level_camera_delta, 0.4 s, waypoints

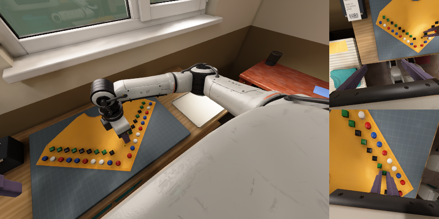R -168 488 257, 0 100 0, 61 0 -80, 15. L -346 281 -2, 0 100 0, 80 0 60, 128. Base. Camera 1322, 0 76 65, 100 0 0

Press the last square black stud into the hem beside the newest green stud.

R500495500500500500515 L500500500 B500500500
